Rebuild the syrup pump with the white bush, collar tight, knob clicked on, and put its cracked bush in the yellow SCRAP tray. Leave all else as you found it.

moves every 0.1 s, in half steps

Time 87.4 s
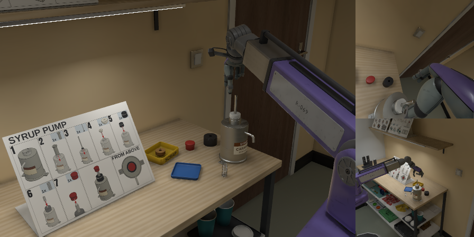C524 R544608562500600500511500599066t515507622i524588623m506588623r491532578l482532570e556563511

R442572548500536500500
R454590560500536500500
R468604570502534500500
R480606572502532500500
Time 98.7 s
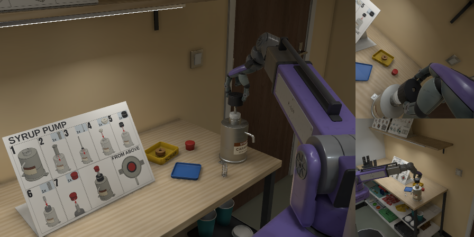C524 R552616559500600500431500572051t515513622i524579623m507579623r492528565l483531556e575570517

hold
R500498500
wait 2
R500512498500486500500
R500524498500470500500
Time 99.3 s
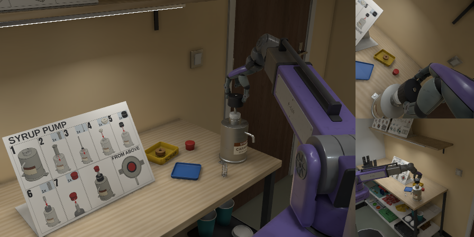C524 R552617559500600500427500568051t515513622i524579623m507579623r492528565l483531556e575571518

R502532500500462502500
R502532500500460502500
R500534498500460500500
R500534498500460500500
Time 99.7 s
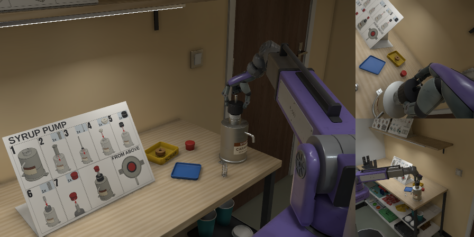C524 R552624559500600500411500545051t515513622i524579623m507579623r492528565l483531556e578576524

R500534498500462500500
R500532498500466500500
R498524498500476500500
R500518500
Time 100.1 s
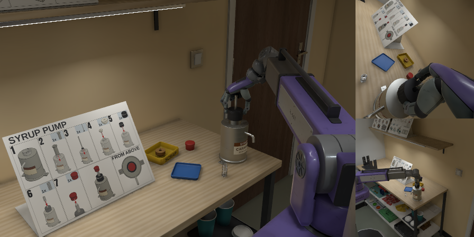C524 R552630559500600501404500527051t515513622i524579623m507579623r492528565l483531556e579582530

hold
R500502500500500500500
hold
hold
R502502498500512500500t502529493i499485499m499486497r500501499l501500501
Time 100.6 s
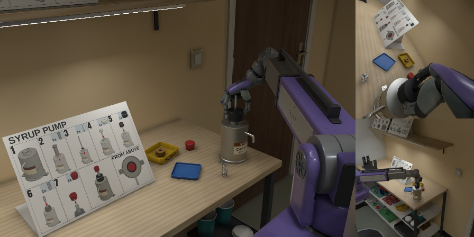C524 R552631559500600500403500526051t515513622i524579623m507579623r492529565l483531556e579583530

R502502496500524500500t503538488i498480498m499481495
R502502496500546500500t503539487i498479497m499480494r500500498
R502502498500564500500t505539486i498477496m499478493
R502502498500586500500
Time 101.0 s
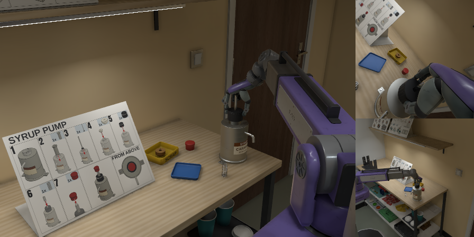C524 R552631559500600500417500556050t514514622i524579623m506579623r492529564l483531556e578583523

R502502498500598500500
R500504498500606500500
R500504498500608500500
R500504498502608498500
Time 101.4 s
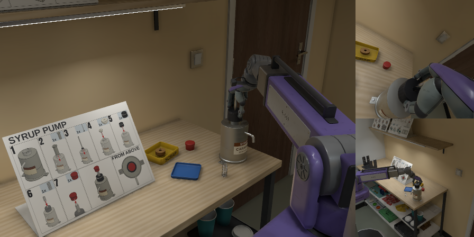C524 R552631559499600499475501597050t515515622i525579623m506580623r492529564l483531556e568583510

R500504498502608498500
R500504498500606498500
R500504500500608498500
R500504500500608498500
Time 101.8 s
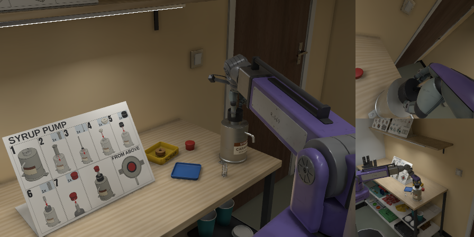C524 R552631558499600500545501589050t516515622i525579623m506579623r492529564l483531556e552583507

R500504500500608498500
R500504500500608498500
R500504500500608498500
R500504500500606498500
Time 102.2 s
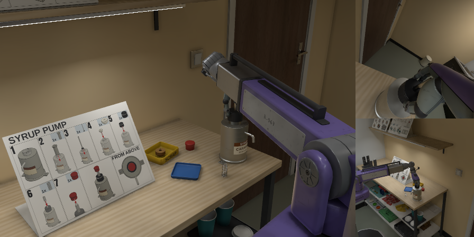C524 R552631558500600500593500536050t516515622i525579623m506579623r492529564l483531556e537583519

R500504502500608500500t502539486
R500504502498608500500
R502504502500600500500
R504506502500566500500
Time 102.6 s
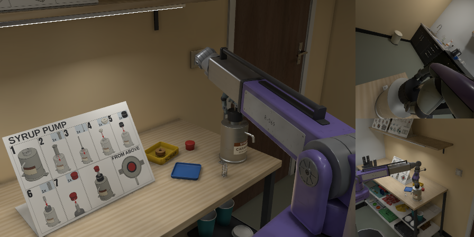C524 R552631559500600501595501469049t514515622i525579623m505580623r492529564l483531556e532583538

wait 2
R502504500
hold
Rt503521496i498488499m500488498r500500499l500500501
R502502500t500499500i500499500m500499500r500500499l499500500
R502500500500498500500i500501500m500501500r500500499l501500500
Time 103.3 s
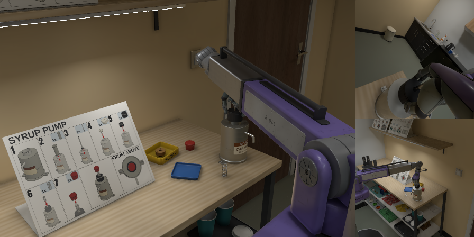C524 R552631559500600501593501464051t513513623i524579623m506580623r492529564l483531556e533582541

R500500500500496500500r499500500l501500500
R500498500500492498500t500501500i500501500m500501500r500500501l501500500
R500498498500484498500t500500499i500501500m500501500r500500501
R502498498500458500500t500496500i500505500m500505500l500500501
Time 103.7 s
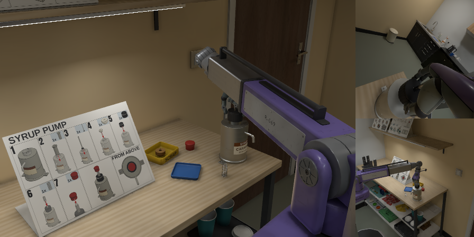C524 R552631559500600500595500470055t513512622i524581623m506582623r492529565l483531556e532583540

R502498498500422502500t501493499i500508500m500509500r500500504l500500506
R502498498500394500500t501495500i500506500m501507500r499502509l500499507
R500498498502384500500t501499500i499501500m501502500l499501507
R500496498502384500500t501502500r499501505l500500504
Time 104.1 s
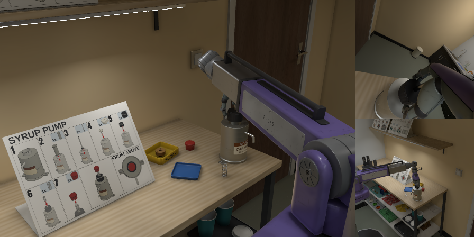C524 R552631559500600499595501532067t514506622i524588623m506589623r492530573l483531563e535583523

R502496498502382500500m500497500r500501505l499502507
R502498498502382502500r500501504
R502498498504384502500l500501502
R502498498504384502500l500501502
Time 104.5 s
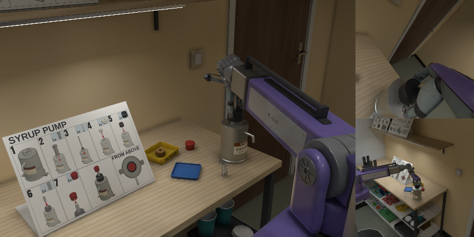C524 R552631559500600498543501590064t515508622i523587623m506587623r492531578l482532569e550583509

R502496498502382502500l500500502
R502496498502382502500
R502498500502382504500
R502498500502382504500
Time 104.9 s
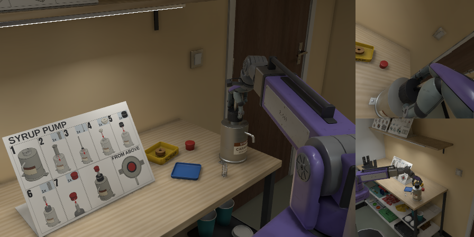C524 R552631558502600499465501594063t515508622i523587623m506587623r492531578l482532570e567583509

R502498502500382504500
R502498500500382502500
R502498500498382502500
R500496500498408504500
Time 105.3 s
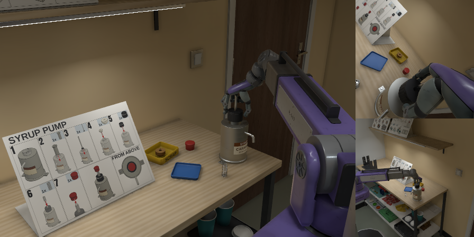C524 R552631558502600501408501539063t515508622i523587623m506587623r492531578l482532570e578583525

R502496502498450504500
hold
R500498498
hold
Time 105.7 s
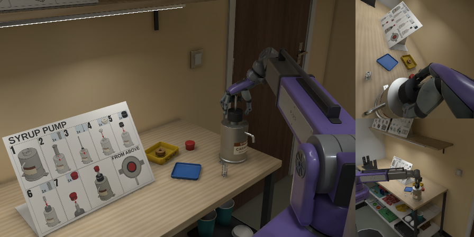C524 R552631559500600500402500518063t515508622i523587623m506587623r492531578l482532570e580583532

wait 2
R500498498500502500500t500502500i500497500m500497500
Rt500504500i500496500m500495500
R500498498500504500500m500495500
Rt500504500i500497500m500495500
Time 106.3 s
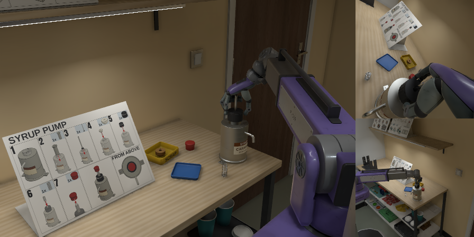C524 R552631558500600500402500520057t515511622i523583623m506583623r492531578l482532570e580583532

R500498500500506500500i500496500m500495500
R502498500500508500500t500503500m500501500
R502498500500518500500t500504500i500499500m500497500
R502500498500532500500t502520497i499492500m500489498r500499496l501500498
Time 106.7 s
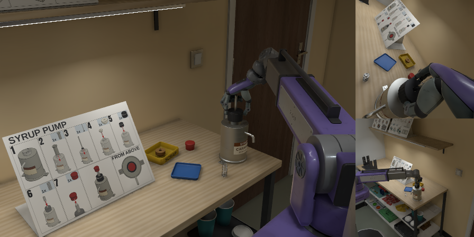C524 R552631559500600499403500526054t515513622i524582623m506582623r492531578l482532570e580583530

R500500498502564500500t503533491i498483499m499480495l502499496
R500500498500594500500t504537488i498480498m499479494r500499496
R500500498500612500500t504537487i498479497m499478493r500499496l502499496
R500500498500616498500r500499496l502499496
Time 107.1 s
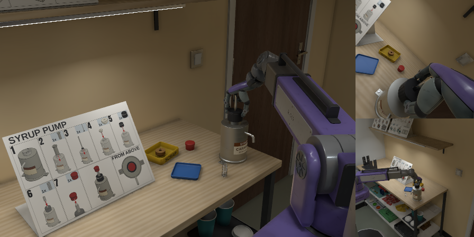C524 R552631559499600499432501574050t515515622i524580623m506580623r492530574l483531566e575583516

R500500498502616498500t503537487m500479494r500499496
R500500498502616498500r500499496l501499496
R500500498502614498500
R500500500502614498500r500499496l500500497
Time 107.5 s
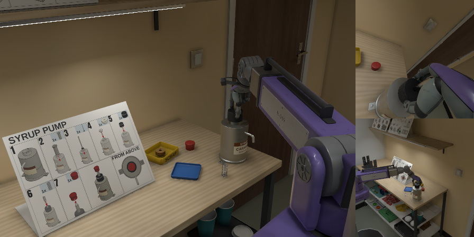C524 R552631558499600499504501600050t515516622i524580623m506580623r492529570l484530561e560583506

R500500500500616498500r500499496
R500500500500616498500
R500500500500616498500r500500496l500501498
R500500500500618498500
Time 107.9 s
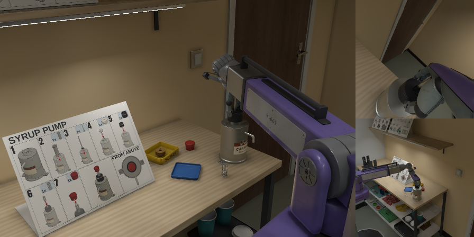C524 R552631558499600500574501567050t515515622i524580623m506580623r492528567l483530558e542583513

R502500500498618498500
R502500500498616498500r500500497
R502500500496616498500
R504502502498608500500
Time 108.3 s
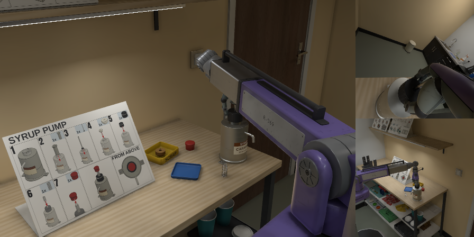C524 R552631558499600501600501494050t515515622i524580623m506580623r492528564l483531557e533583532

R504502502500572500500
hold
hold
hold
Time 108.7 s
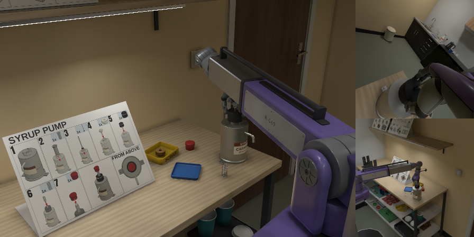C524 R552631559500600502593501463050t513515622i523580623m506580623r492528564l483531557e533583541

R502498500500500500500
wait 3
R504500500t504524494i499488499m500487497r500500499
R504502500498498500500t501504500i500498500m500498500r500500499
R504500500496498500500t500499500i500501500m500501500r499500500
R502500500496494500500r499500500
R502500500498488500500t500500499i500501500m500501500r500500499
